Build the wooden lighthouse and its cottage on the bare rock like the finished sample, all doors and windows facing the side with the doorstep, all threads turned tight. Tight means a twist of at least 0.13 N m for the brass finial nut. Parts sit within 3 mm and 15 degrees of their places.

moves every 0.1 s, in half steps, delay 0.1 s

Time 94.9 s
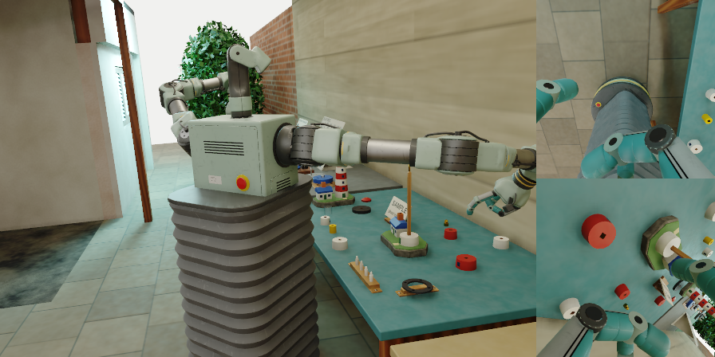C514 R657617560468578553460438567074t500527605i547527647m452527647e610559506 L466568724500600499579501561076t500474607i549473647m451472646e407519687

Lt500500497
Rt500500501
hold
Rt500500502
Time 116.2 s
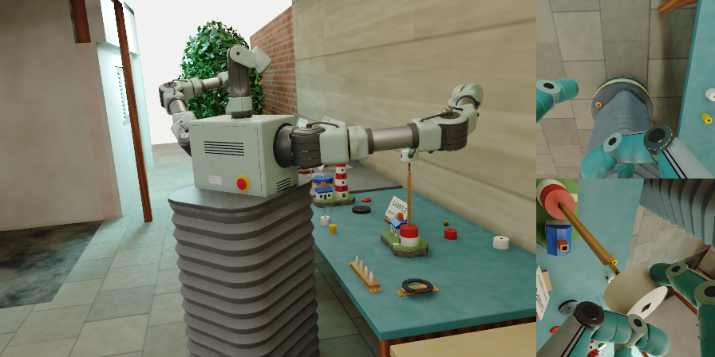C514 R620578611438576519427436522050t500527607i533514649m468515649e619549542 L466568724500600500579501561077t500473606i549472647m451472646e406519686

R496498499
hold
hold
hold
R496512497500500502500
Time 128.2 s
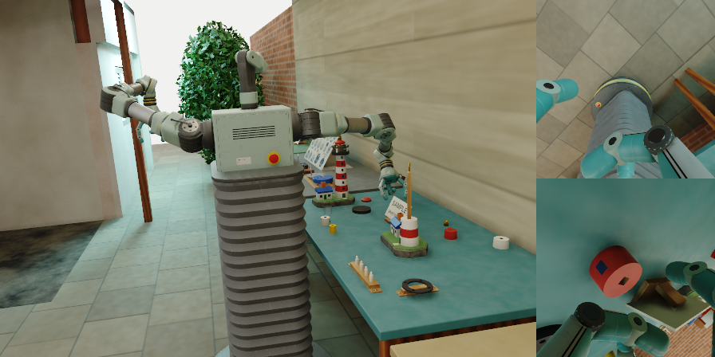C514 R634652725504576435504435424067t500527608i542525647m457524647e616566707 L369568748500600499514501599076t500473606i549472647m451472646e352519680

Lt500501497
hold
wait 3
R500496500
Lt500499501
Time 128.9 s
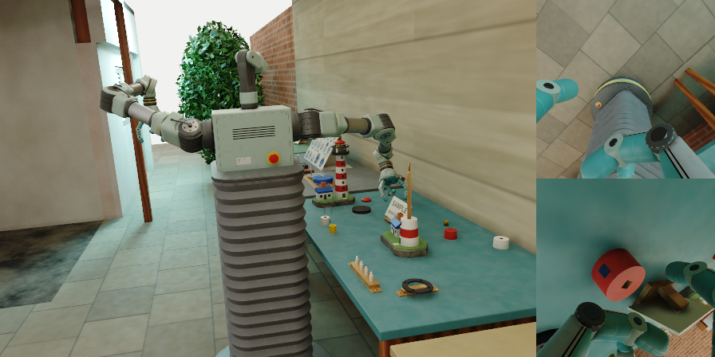C514 R634652725504576436504436424067t500527608i542525647m457524647e616566707 L368568748500600499514501599076t500474603i549472647m451472646e352519680

hold
Lt500499502
Lt500500502
hold
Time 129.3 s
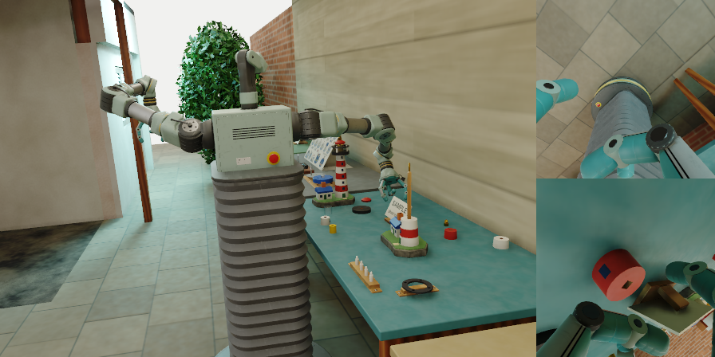C514 R634652726504576436504436424067t500527608i542525647m457524647e616566707 L368568748500600499514501599077t500473605i549472647m451472646e352519680

R499496498500504500500 Lt500500498
R503496498500518500500 Lt500500497
R506500498500534500500
R508512497501540502500
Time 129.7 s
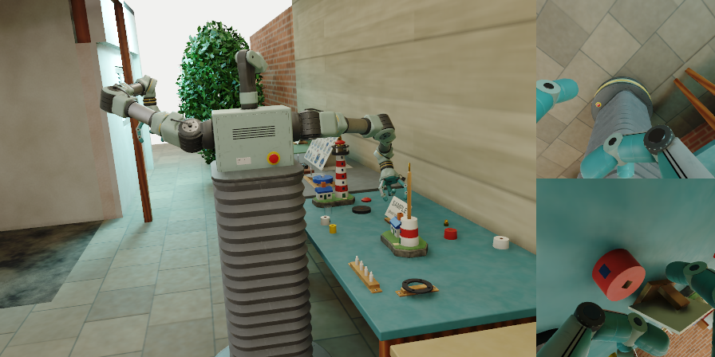C514 R634652726500576435500435424067t500527608i542525647m457524647e615568708 L368568748500600499514501599076t500474604i549472647m451472646e352519680

R508526497501536502500
R505542496500524500500 Lt500500501
R500548497
R499536498 Lt500500501
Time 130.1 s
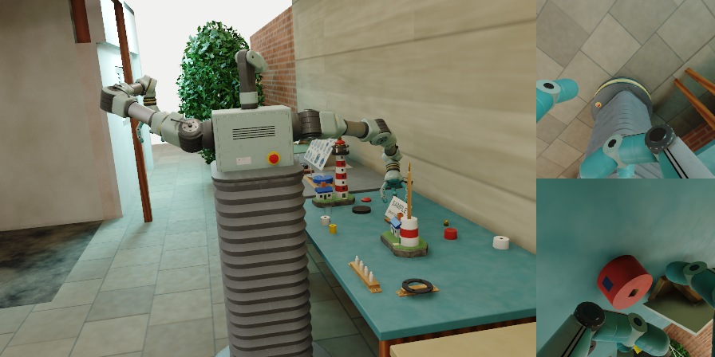C514 R635657726487576437485435425067t500527608i542525647m457524647e610576713 L369568748500600499514501599076t500474604i549472647m451472646e352519680

Lt500500501
R499502498 Lt500500502
Lt500500502
Lt500500502
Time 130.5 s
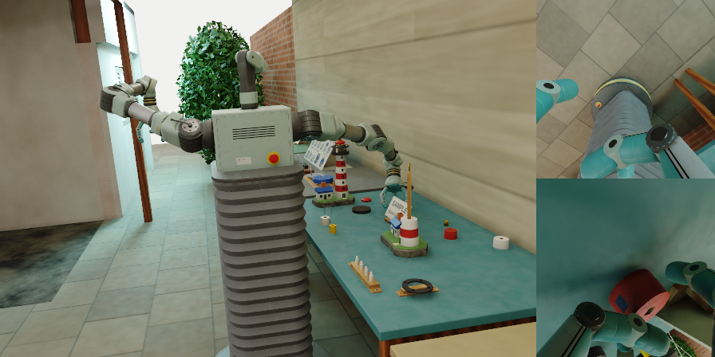C514 R635661726487576437485435425067t500527608i542525647m457524647e609578714 L368568748500600499514501599077t500473605i549472647m451472646e352519680

hold
Ri498499500m502499500 Lt500500498
Ri487492501m513493501 Lt500500497
Ri488493501m512493501
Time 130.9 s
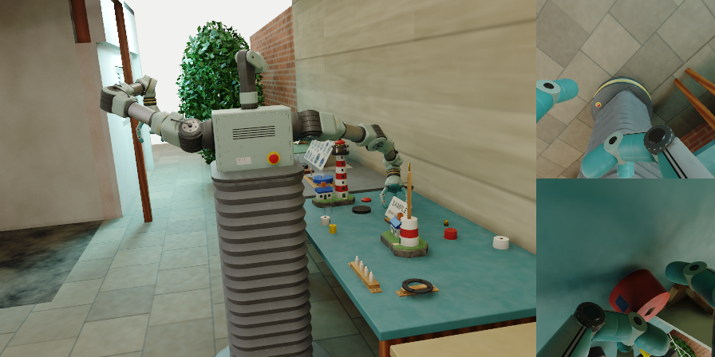C514 R635661726487576437485435425063t500527608i539523647m460523647e609578714 L368568748500600499514501599077t500473605i549472647m451472646e352519680

Ri488493501m512493501
Ri487493500m513493500
Ri487492499m513493499
Ri486493498m515493498 Lt500500501
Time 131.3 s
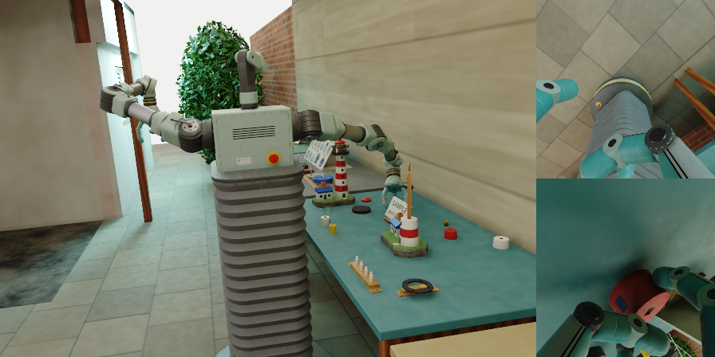C514 R635661726487576437484435425049t500527608i531517650m469517649e609578714 L368568748500600499514501599077t500473604i549472647m451472646e352519680

Rm514495497
Lt500500502
Lt500500502
Lt500500502
hold
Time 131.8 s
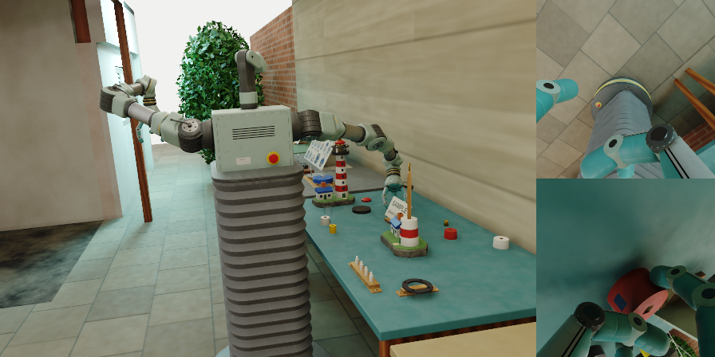C514 R635661726487576437484435425048t500527608i531516650m469516650e609578714 L368568748500600499514501599076t500473607i549472647m451472646e352519680

Lt500500498
Lt500500497
hold
R499484498
R499456498
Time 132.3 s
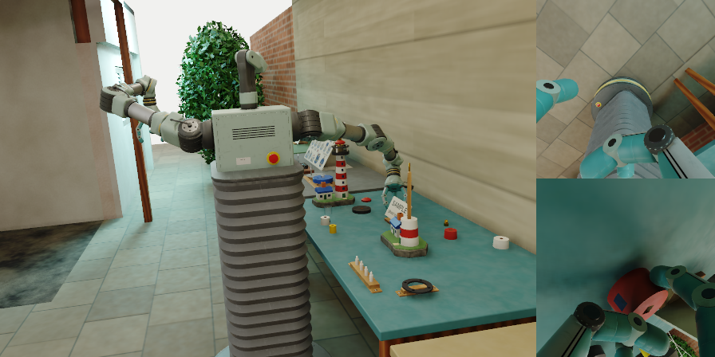C514 R635660726487576437484435425048t500527608i531515650m469515650e609578714 L368568748500600499514501599077t500473604i549472647m451472646e352519680

R494418499502496499500
R487386502502490499500 Lt500500501
R474372509500478500500
R462376516500466500500 Lt500500502
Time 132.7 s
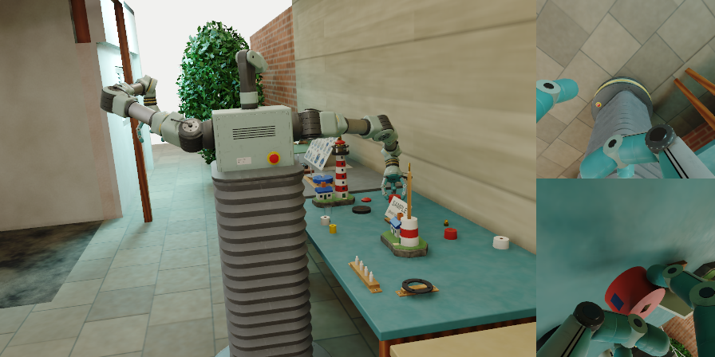C514 R633641727492577437490436424047t500527608i531513650m469514650e617564706 L369568748500600499514501599077t500473605i549472647m451472646e352519680

R451386524498456501500 Lt500500502
R446394528498450501500 Lt500500502
R444398532498448501500
R444400529497448500500 Lt500500498
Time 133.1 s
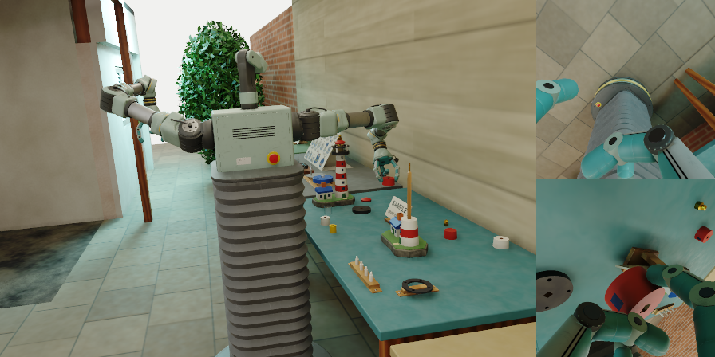C514 R624623732511577437514436424047t500527608i531513650m469514650e619554703 L368568748500600499514501599077t500473607i549472647m451472646e352519680

R444400529497448500500 Lt500501497
R443400527499448498500
R444400529500448500500
R445400526498448501500
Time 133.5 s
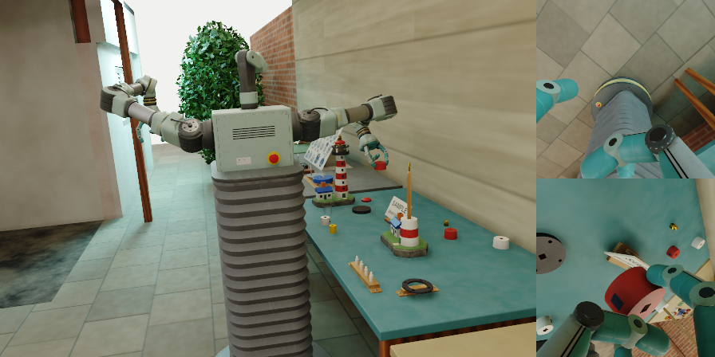C514 R616608737529577443534436431047t500527608i531513650m469514650e617544705 L368568748500600499514501599076t500474604i549472647m451472646e352519680

R446400528498448501500e469418528
R445400526497448500500e463412527 Lt500499501
R445400526499448498500e459408523
R445400526499448498500 Lt500499502
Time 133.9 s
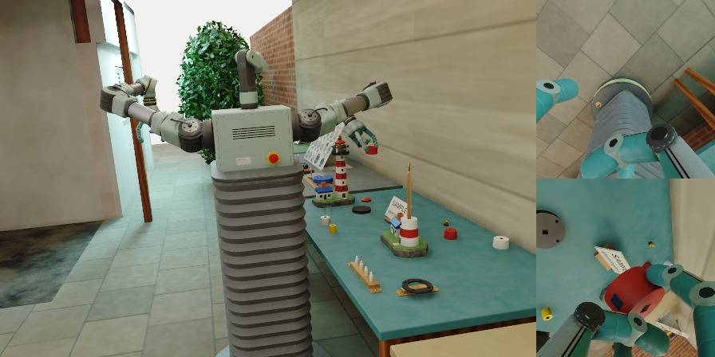C514 R607591743545577454554436446047t500527608i531513650m469514650e612529708 L368568748500600499514501599076t500474605i549472647m451472646e352519680

R447400527500448500500 Lt500500502
R447400527500448500500 Lt500500501
R451406524500450500500 Lt500501498
R454412522500454500500 Lt500501497
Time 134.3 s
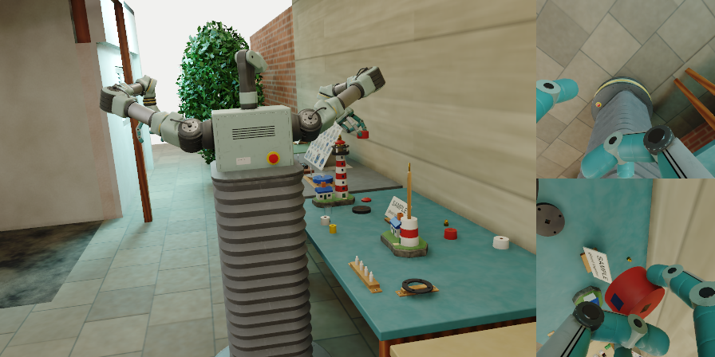C514 R598574748558576471568435465047t500527608i531513650m469514650e605515709 L368568748500600499514501599076t500474606i549472647m451472646e352519680

R465434516500466500500
hold
hold
hold
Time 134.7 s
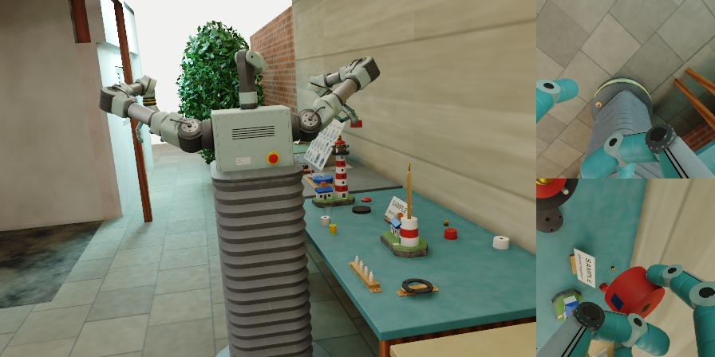C514 R594566751561576480572435476047t500527608i531513650m469514650e601509708 L368568748500600499514501599076t500474603i549472647m451472646e352519680

Lt500499500
Lt500499501
hold
R502498496 Lt500500502
Lt500500502
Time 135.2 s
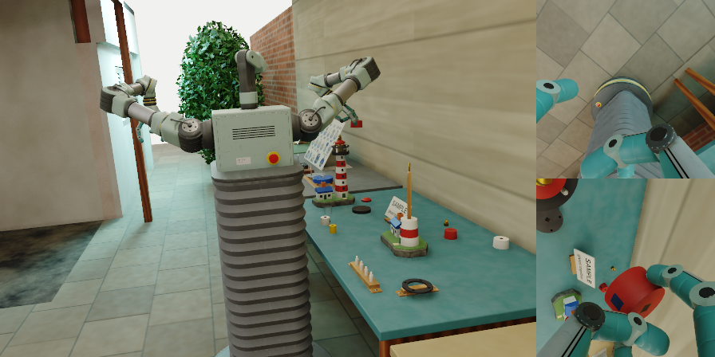C514 R594566751561576480572435476047t500527608i531513650m469514650e602509708 L368568748500600499514501599077t500473605i549472647m451472646e352519680

Lt500500502
R500498497
Lt500500498
Lt500500497
B499500500
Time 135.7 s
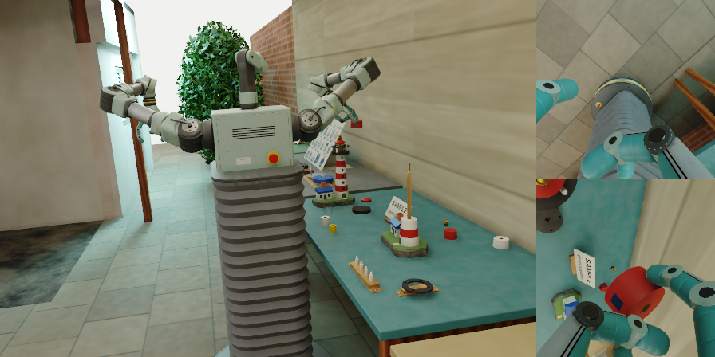C514 R594566751561576480572435476047t500527608i531513650m469514650e602509708 L368568748500600499514501599076t500473605i549472647m451472646e352519680

B493500497
B483500493
Lt500500501 B471501489
B460501486
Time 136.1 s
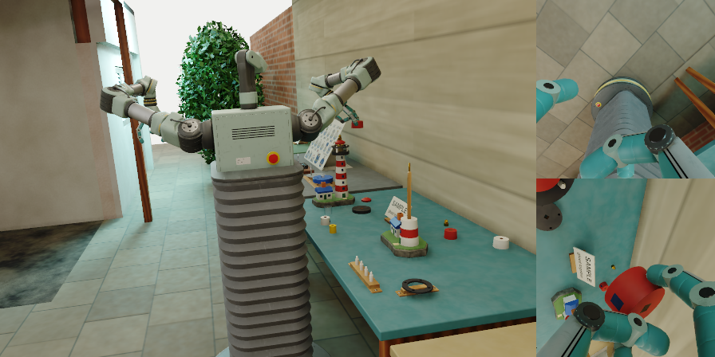C514 R596567744561576478572435475047t500527608i531513650m469514650e604509699 L371568745500600499516501599077t500473604i549473647m451472646e353519675

Lt500500501 B450501482
Lt500500502 B443502479
B437502476
Lt500500502 B433502475
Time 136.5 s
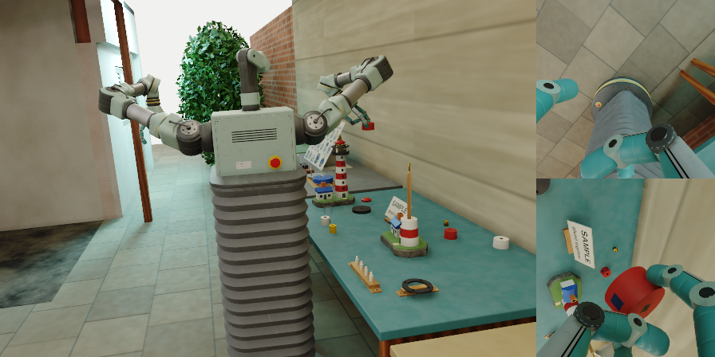C514 R605566711559577475570436470047t500527608i531513650m469514650e609509669 L380567726500600500522500598077t500473606i549472647m451472646e357519660

B432502475
Lt500500498 B433503475
Lt500500497 B436503476
B441502478
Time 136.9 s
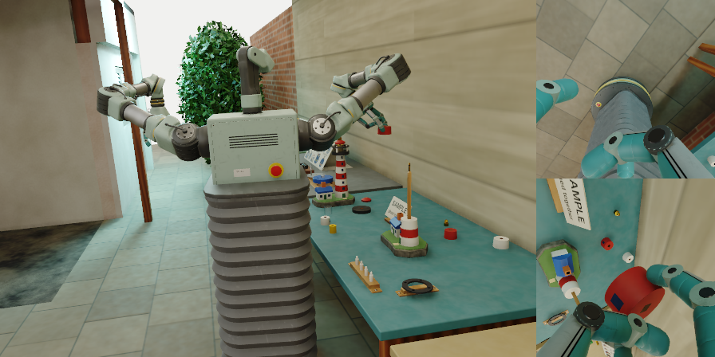C514 R612566679558576471568436465047t500527608i531513650m469514650e613509632 L388568708500600499528501596077t500473606i549472647m451472646e362519642

B449501481
B457501484
B467501488
Lt500500501 B479501492
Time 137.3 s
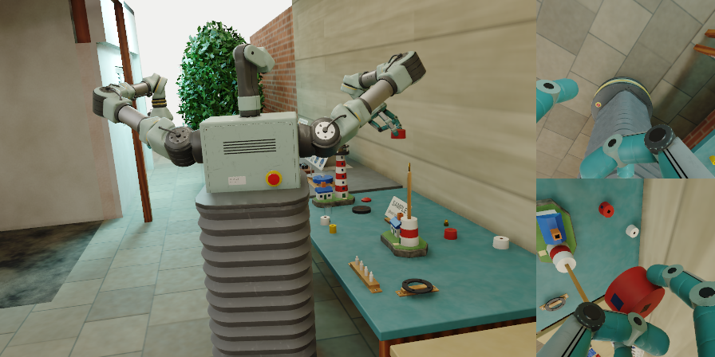C514 R615566649556577468566436462047t500527608i531513650m469514650e614509608 L393567691500600500534500594077t500473604i549472647m451472646e364519630

B490500495
Lt500500502 B491498490
Lt500500502 B482496476
Lt500500502 B467493458
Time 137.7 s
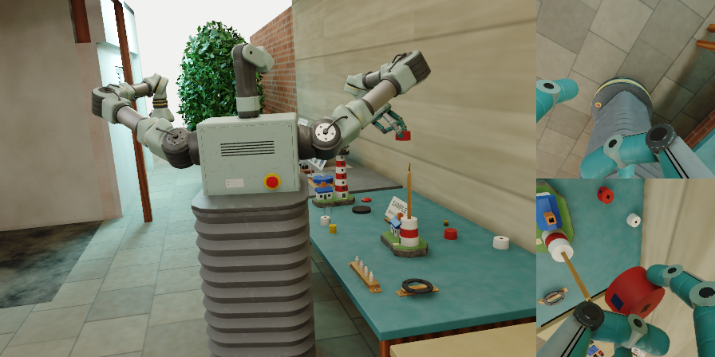C514 R618567642555576465564435460047t500527608i531513650m469514650e616509597 L398569692500600498537501593077t500473606i549472647m451472646e367519628

B455491445
Lt500500498 B448490437
Lt500501497 B448490436
B453491441
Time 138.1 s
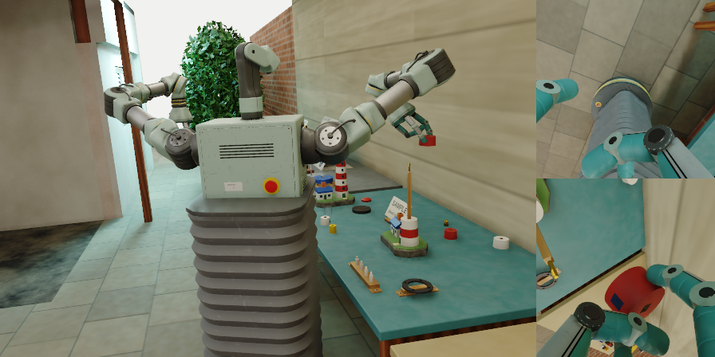C514 R632566592548577458557436448047t500527608i531513650m469514650e622509551 L424566680500600500553500585077t500473605i549472647m451472646e380519626

B463493454
B477496470
hold
Lt500499501
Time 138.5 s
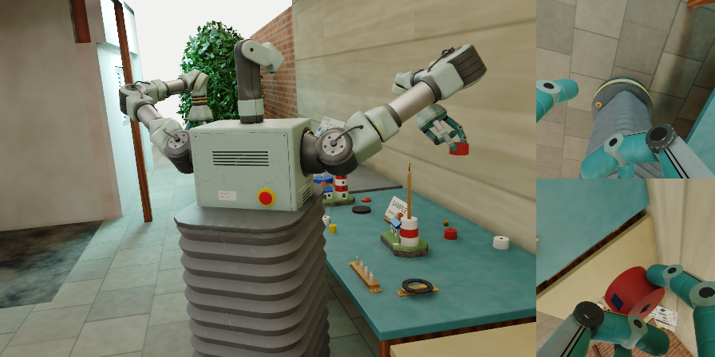C514 R635566569544577453551436443047t500527608i531513650m469514650e621509530 L436567676500600500561500580076t500474604i549472647m451472646e389519627

hold
Lt500499501
Lt500500502
Lt500500501
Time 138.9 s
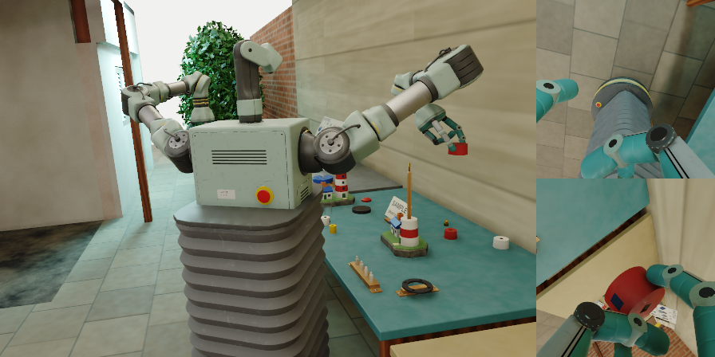C514 R635567571544576452552435444047t500527608i531513650m469514650e621509530 L436568678500600499560501580077t500473606i549472647m451472646e388519626

Lt500501498
hold
hold
L499500502t500500499
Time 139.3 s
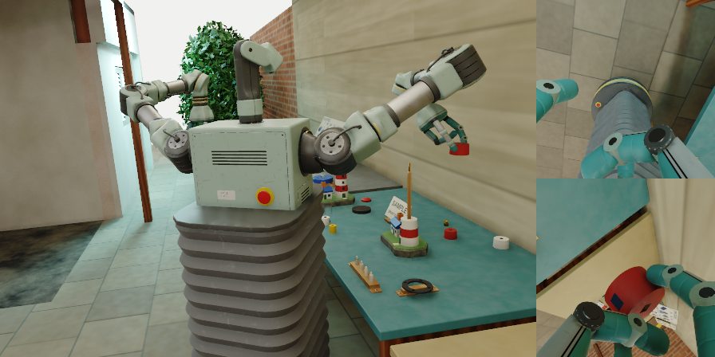C514 R635566570544576453551436443047t500527608i531513650m469514650e621509530 L436568677500600500560500580076t500474604i549472647m451472646e389519626

hold
hold
R488498512500490500500 Lt500500501
R475498535500478500500
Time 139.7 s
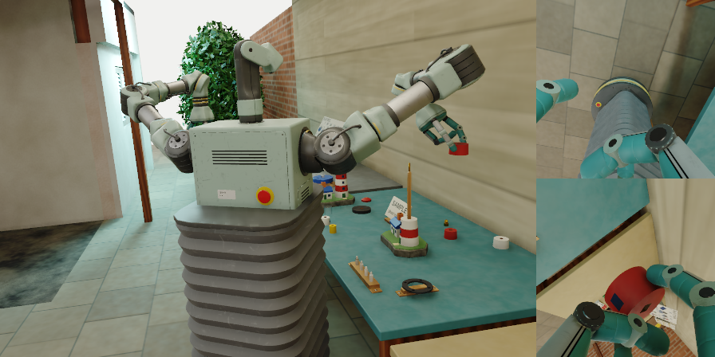C514 R634566571544576453552436444047t500527608i531513650m469514650e621509530 L436568677500600499560501580076t500474603i549472647m451472646e388519626

R458498562500464500500
R448500580500456500500 Lt500500502
R442504588500450500500
R442508590500446500500 Lt500499502
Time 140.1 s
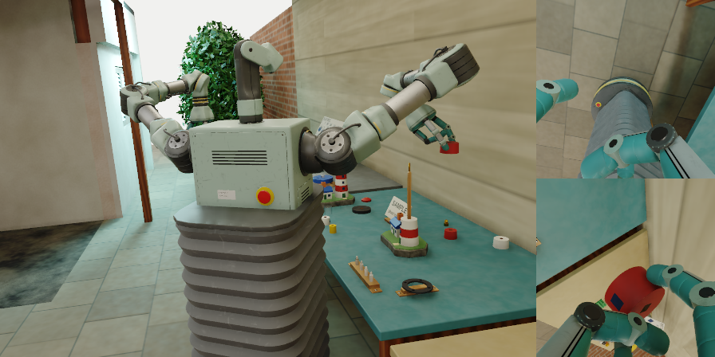C514 R628567582553576463562435456047t500527608i531513650m469514650e618507540 L436568677500600499560501580076t500474605i549472647m451472646e388519626

R442512590502444501500
R442516588502444501500e487514567 Lt500500498
R446524585502446501500 Lt500501497
R450532581500448500500
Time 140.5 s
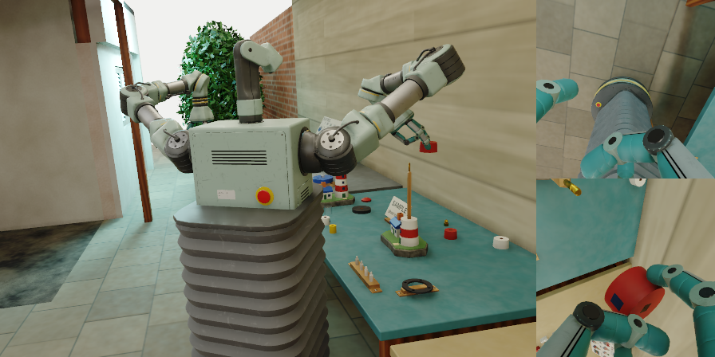C514 R617570601563576485574435482047t500527608i531513650m469514650e615509551 L436568677500600499560501580076t500474605i549472647m451472646e388519626

R459542565500458500500
R470542548502468501500 L501498498
R482530525502480501500
Lt500500501
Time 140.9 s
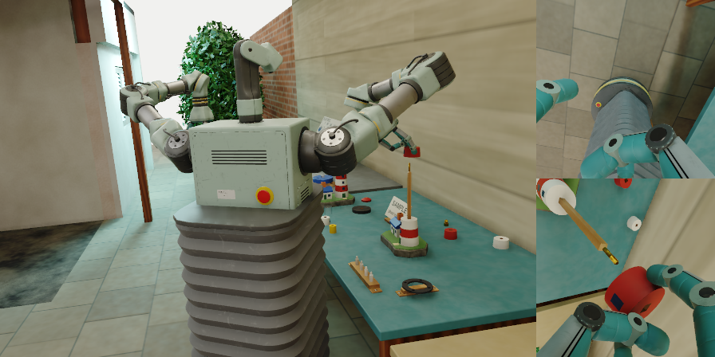C514 R611577611565576499576435499047t500527608i531513650m469514650e615513558 L436568678500600499560501580076t500474604i549472647m451472646e388519626

R498502499
Lt500499501
Lt500499502
hold
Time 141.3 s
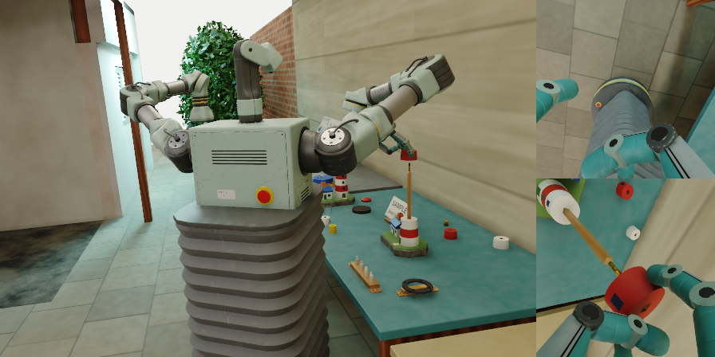C514 R611578612565576500576435499047t500527608i531513650m469514650e615513559 L436568677500600499560501580076t500474605i549472647m451472646e388519626

Lt500500501
R503504497 Lt500501498
R504514495503502497500 Lt500501497
R507524494506502496500
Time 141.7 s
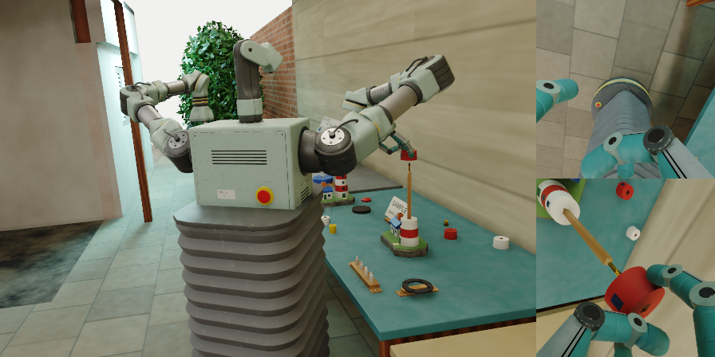C514 R611578612565576500576435499047t500527608i531513650m469514650e615514559 L436568678500600499560501580076t500474605i549472647m451472646e388519626

R504534495
R502538496
R501542498
R499542497 Lt500500501
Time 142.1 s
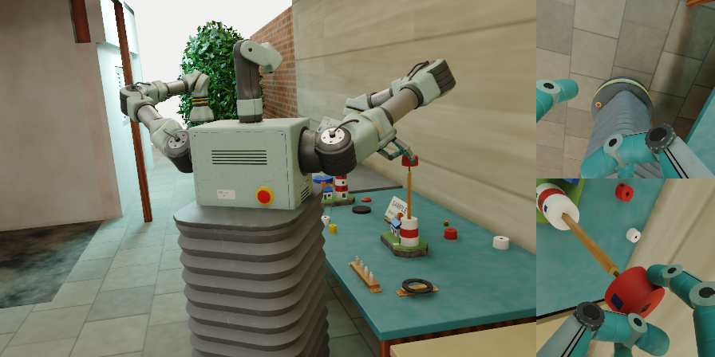C514 R612585611566575501575434497047t500527608i531513650m469514650e616518560 L436568677500600499560501580076t500474603i549472647m451472646e388519626

R499546497
R499560497 Lt500499501
R500582496e506560529 Lt500499502
R500606496e509578533
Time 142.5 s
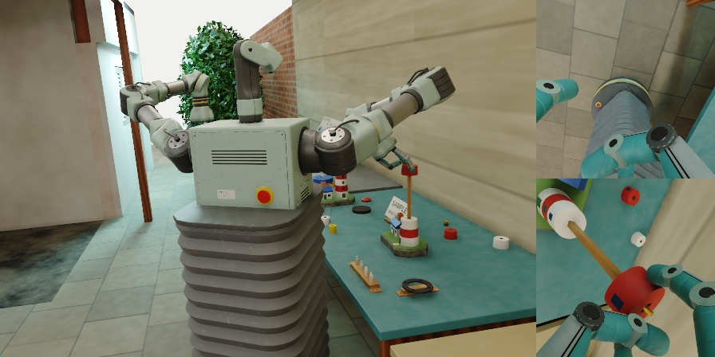C514 R611596612566575501575434497047t500527608i531513650m469514649e617524564 L436568678500600499560501580077t500473605i549472647m451472646e388519626

R500622496500500500500e508590536 Lt500500502
R502626496e504590535
R502622496e501590531 Lt500501498
R500608496
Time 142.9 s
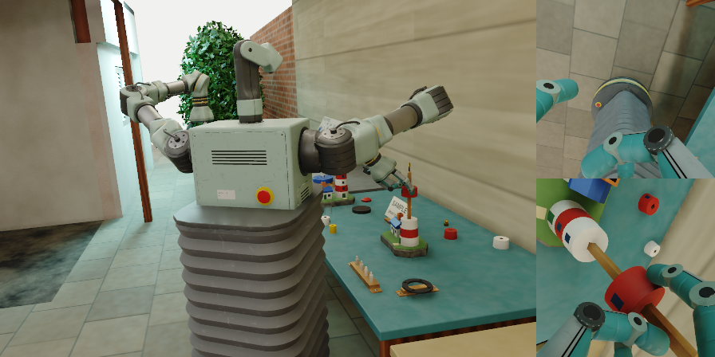C514 R611617612566575501575434497047t500527608i531512650m469514649e618539570 L436568678500600499560501580076t500474606i549472647m451472646e388519626

R500586496 Lt500500497
R500558496
hold
Lt500500501
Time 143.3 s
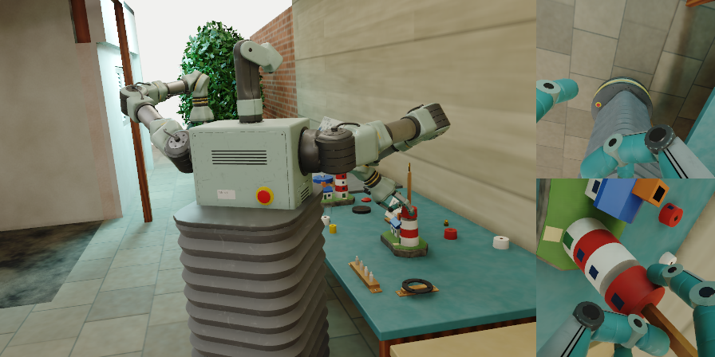C514 R611630612566575501575434497047t500527608i532512650m470514649e618548572 L436568678500600499560501580076t500474603i549472647m451472646e388519626

hold
R502498496
Lt500500501
Ri515508500m486508500 Lt500500502
